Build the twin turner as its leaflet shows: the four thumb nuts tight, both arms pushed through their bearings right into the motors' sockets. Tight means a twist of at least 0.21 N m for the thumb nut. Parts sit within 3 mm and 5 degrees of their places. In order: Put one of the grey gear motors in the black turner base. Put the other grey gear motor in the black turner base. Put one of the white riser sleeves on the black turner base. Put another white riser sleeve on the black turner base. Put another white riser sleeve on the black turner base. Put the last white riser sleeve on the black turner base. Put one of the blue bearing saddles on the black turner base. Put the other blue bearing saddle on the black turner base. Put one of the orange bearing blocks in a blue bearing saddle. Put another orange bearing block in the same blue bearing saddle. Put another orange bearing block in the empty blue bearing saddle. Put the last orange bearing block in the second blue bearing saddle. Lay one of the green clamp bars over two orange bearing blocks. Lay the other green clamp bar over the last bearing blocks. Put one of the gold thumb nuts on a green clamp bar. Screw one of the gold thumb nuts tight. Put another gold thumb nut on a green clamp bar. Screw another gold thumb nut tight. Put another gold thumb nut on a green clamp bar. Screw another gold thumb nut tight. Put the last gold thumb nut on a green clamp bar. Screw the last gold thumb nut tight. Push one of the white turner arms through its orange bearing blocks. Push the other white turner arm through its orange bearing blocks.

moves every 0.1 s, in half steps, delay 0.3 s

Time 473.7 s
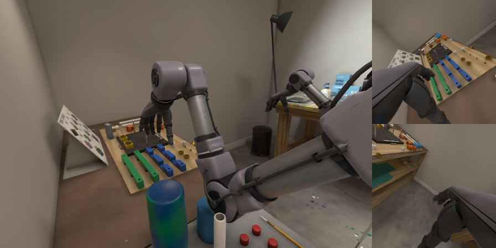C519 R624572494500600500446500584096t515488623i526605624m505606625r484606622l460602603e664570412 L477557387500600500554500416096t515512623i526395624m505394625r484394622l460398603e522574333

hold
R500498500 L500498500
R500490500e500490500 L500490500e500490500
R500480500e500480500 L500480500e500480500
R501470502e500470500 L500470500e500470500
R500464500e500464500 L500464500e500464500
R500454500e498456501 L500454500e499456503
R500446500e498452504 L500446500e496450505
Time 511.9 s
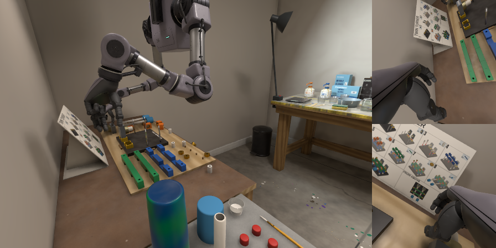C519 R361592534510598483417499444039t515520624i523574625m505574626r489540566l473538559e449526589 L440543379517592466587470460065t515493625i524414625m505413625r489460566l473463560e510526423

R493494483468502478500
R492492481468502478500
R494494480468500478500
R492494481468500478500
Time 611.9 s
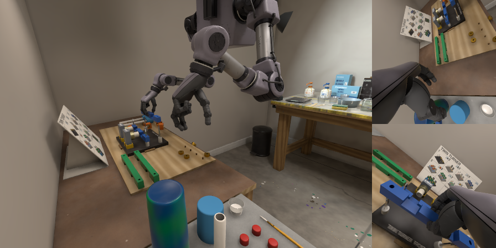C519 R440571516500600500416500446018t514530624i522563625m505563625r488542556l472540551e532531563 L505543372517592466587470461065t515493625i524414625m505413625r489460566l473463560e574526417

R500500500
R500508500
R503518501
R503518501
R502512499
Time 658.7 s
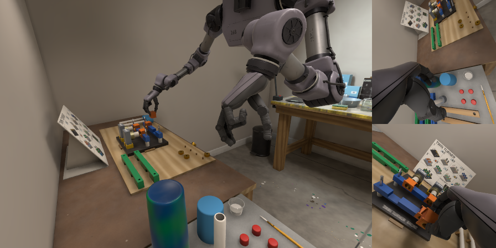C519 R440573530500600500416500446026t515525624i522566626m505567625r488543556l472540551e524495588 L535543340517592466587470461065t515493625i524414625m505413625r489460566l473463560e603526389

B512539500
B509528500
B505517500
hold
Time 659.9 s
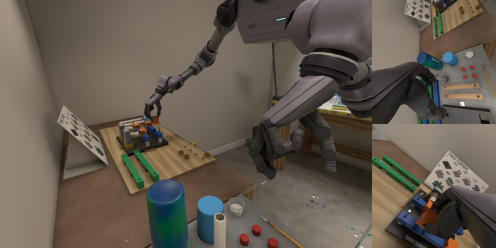C519 R448573501500600500416500446026t515525624i522566626m505567625r488543556l472540551e533495556 L543543312517592466587470461065t515493625i524414625m505413625r489460566l473463560e613526357

R498526504
R499512503
hold
R500500500
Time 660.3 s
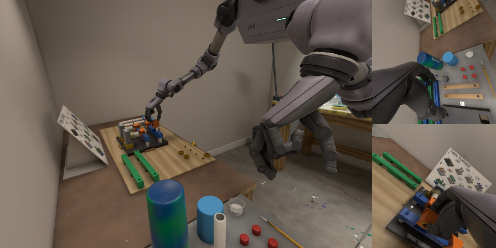C519 R448580502500600500416500446026t514525624i522566625m505567625r488543556l472540551e535501552 L543543311517592466587470461065t515493625i524414625m505413625r489460566l473463560e613526356

hold
hold
Rt505527491
hold
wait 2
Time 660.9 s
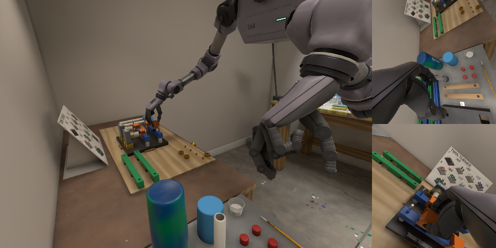C519 R448581502500600500416500446026t514525624i522566625m505567625r488543556l472540551e536502550 L543543311517592466587470461065t515493625i524414625m505413625r489460566l473463560e613526356

R492504498499504488500
R484508499500504476500
R478508496500504471500
R482506498499504474500
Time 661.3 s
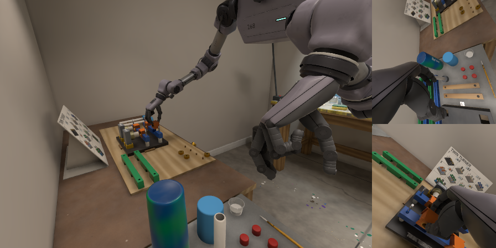C519 R448581502500600500416500446026t515525624i522566626m505566625r488543556l472540551e536502550 L543543311517592466587470461065t515493625i524414625m505413625r489460566l473463560e613526356

R491508497500502483500
R497510499500500493500
R498508501
R496502505503500501500
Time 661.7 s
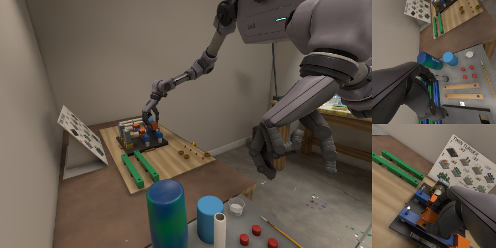C519 R445583502518598499415515449026t515525624i522566626m505566625r488543556l472540551e528506545 L543543311517592466587470461065t515493625i524414625m505413625r489460566l473463560e613526357

R500500500512498506500
R507502493518496512500
R511504495514498510500
R510502500505500507500
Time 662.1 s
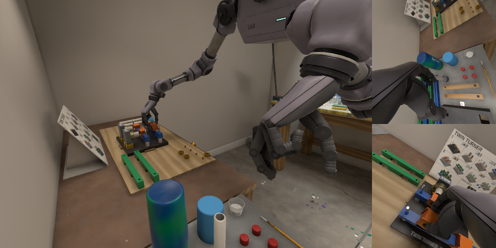C519 R445584502521598499416518449026t515525624i522566626m505566625r488543556l472540551e527507543 L543543312517592466587470461065t515493625i524414625m505413625r489460566l473463560e613526356

R509500506495500511500
R512500506490500517500t502528491
R512502506490500517500
R509502506490500514500
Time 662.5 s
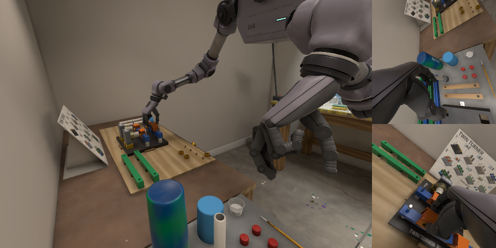C519 R446585502515599508416517449026t515525624i522566625m505567625r488543556l472540551e531510541 L543543311517592466587470461065t515493625i524414625m505413625r489460566l473463560e613526356

R505502504492500510500t504527491
R504504502497500507500
R500506500499500503500t504526492i499486496
R500508500
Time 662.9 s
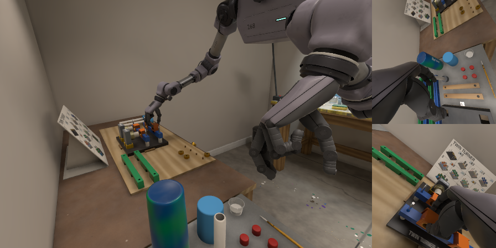C519 R448585502504600501415504448026t514525624i522566625m505567625r488543556l472540551e536507546 L543543311517592466587470461065t515493625i524414625m505413625r489460566l473463560e613526356

hold
R500502500
hold
hold
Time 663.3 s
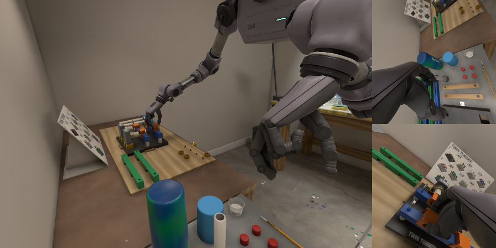C519 R448586503501600500415500448026t514525624i522566625m505567625r488543556l472540551e537507546 L543543311517592466587470461065t515493625i524414625m505413625r489460566l473463560e613526356

hold
R503506501498500504500t504525492m500489496
R506512501496500505500
R506512501496500505500
R503510501t503519495i499489497m500492497
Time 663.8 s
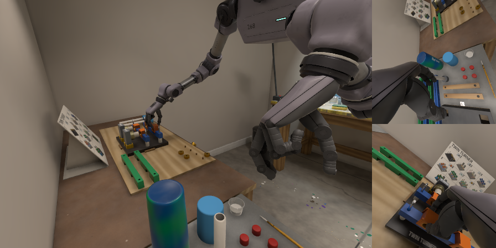C519 R448586503501600500415500448026t514525624i522566626m505567625r488543556l472540551e537508546 L543543311517592466587470461065t515493625i524414625m505413625r489460566l473463560e613526356

Rt501507499i500496499m500497499
Rt500499500i500501500m500501500
R501498502
Ri500501500
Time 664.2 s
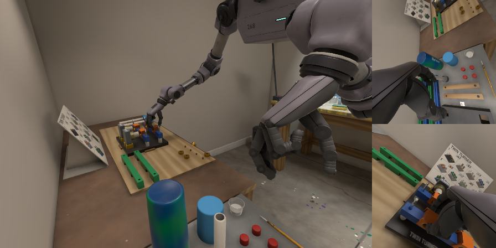C519 R448588503497600497415496448026t514525624i522566626m505567625r488543556l472540551e539509545 L543543311517592466587470461065t515493625i524414625m505413625r489460566l473463560e613526356

Rt500499500m500501500
R500500500t500497500i500502500m500502500
Rt501496500i500505500m500504500r500499503l500499502
Rt501498500r500498506l500499504
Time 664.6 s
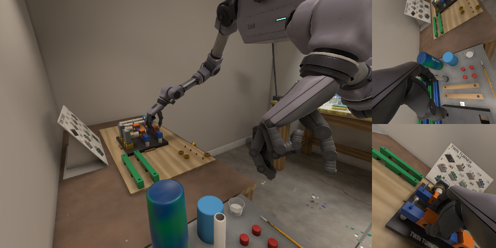C519 R448589503497600497415496448030t514523624i522569626m505569625r488543556l472540551e539509545 L543543312517592466587470461065t515493625i524414625m505413625r489460566l473463560e613526356

Ri500502500r500497507l500499504
Rt500501500r500499506l500499505
R500480500m500499500r500500504l500499504
R500452500t500501500i500499500r500500503l500499503
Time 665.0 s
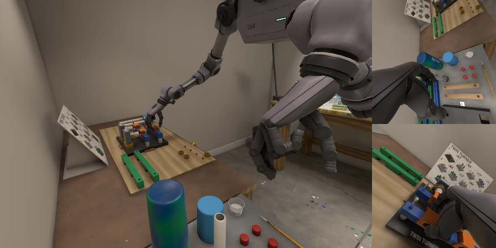C519 R448589503497600497415496448037t515520624i523573626m505573625r488541559l473539553e539509545 L543543311517592466587470461065t515493625i524414625m505413625r489460566l473463560e613526356

R498434487
R500436461l500500501
R500454430
R499478406501498497500
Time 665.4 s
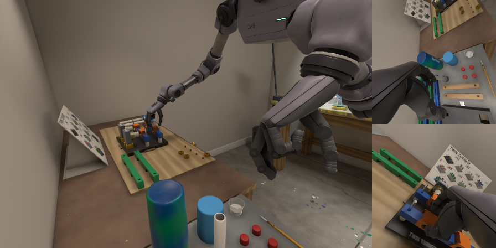C519 R448584503497600498415496448036t515521624i523573626m505572625r489540565l473538558e538505549 L543543311517592466587470461065t515493625i524414625m505413625r489460566l473463560e613526356

R496492389
R495496387
R498500387502500499500
R498500387
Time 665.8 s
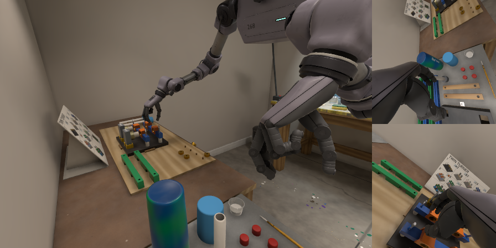C519 R448574490498600498415497448036t515521624i523572626m505572625r489540566l473538559e538509545 L543543312517592466587470461065t515493625i524414625m505413625r489460566l473463560e613526357

R497500390502498499500
R497500390
R499508392
R498520395502500499500
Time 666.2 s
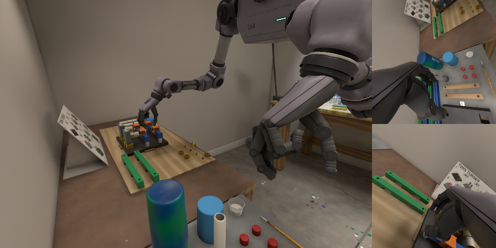C519 R448574466499600498415498448036t515521624i523572626m505572625r489540566l473538559e540527518 L543543311517592466587469461065t515493625i524414625m505413625r489460566l473463560e613526357

R496540403
R498562419
R500574447
R501578470500498500500
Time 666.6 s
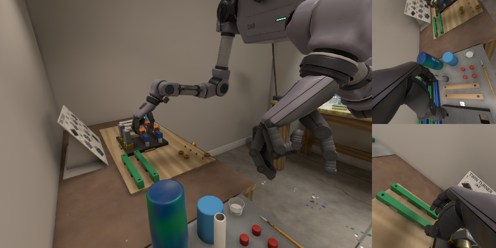C519 R447576444500600499415499447036t515521624i523572626m505572625r489540566l473538559e541533490 L543543312517592466587470461065t515493625i524414625m505413625r489460566l473463560e613526357

R500564490
R500546500
R499524503
R499510503
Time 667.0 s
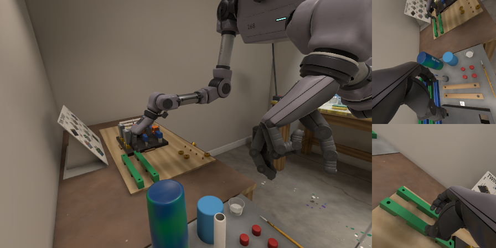C519 R447590430501600500416500446036t515521624i523572626m505572625r489540566l473538559e540532476 L543543311517592466587470461065t515493625i524414625m505413625r489460566l473463560e613526357

R499502503
hold
hold
hold
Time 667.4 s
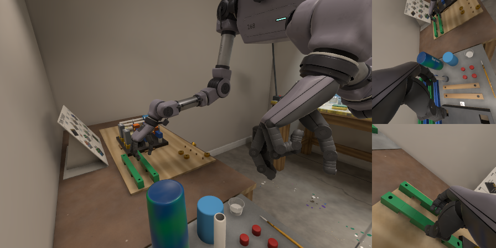C519 R447596430500600500416500446036t515521624i523572626m505572625r489540566l473538559e539532476 L543543311517592466587470461065t515493625i524414625m505413625r489460566l473463560e613526356

hold
R500504500
R498520501
R497536502t500502500i500496500m500498500
R497542502t500505500i499493500m500495500
R498538501t500508500i499493499m500492500
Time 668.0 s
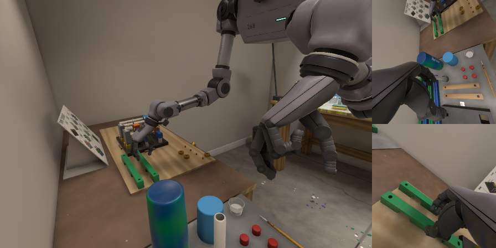C519 R446597431500600500416500446036t515521624i523572626m505572625r489540566l473538559e539532476 L543543311517592466587470461065t515493625i524414625m505413625r489460566l473463560e613526356

R500530500t500510500i499493499m500490500
R500522500t500504500i499494500m500495500
Rt500501500i500499500m500500499
R503506501t501513496i500495498m500495497r500500499l500500499
